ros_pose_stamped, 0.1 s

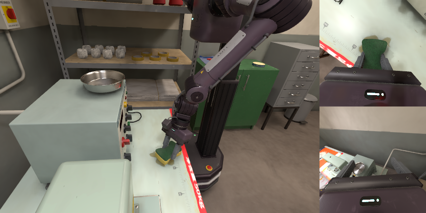R 487 71 633, 75 53 -39, 54 -84 -11, 110. L 318 488 19, 26 17 -95, 56 -83 1, 43. Camera 427 937 503, -11 -85 -51, -99 11 5
right_pose: {position: {x: 0.4872, y: 0.0707, z: 0.6325}, orientation: {x: -0.809, y: -0.207, z: -0.514, w: 0.197}}
right_gripper: {position: 0.1100}
left_pose: {position: {x: 0.3184, y: 0.4877, z: 0.0186}, orientation: {x: -0.944, y: -0.290, z: -0.150, w: 0.042}}
left_gripper: {position: 0.0433}

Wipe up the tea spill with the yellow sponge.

right_pose: {position: {x: 0.4876, y: 0.0718, z: 0.6325}, orientation: {x: -0.809, y: -0.207, z: -0.514, w: 0.197}}
left_pose: {position: {x: 0.3179, y: 0.5207, z: 0.0166}, orientation: {x: -0.944, y: -0.291, z: -0.149, w: 0.047}}
left_gripper: {position: 0.0413}
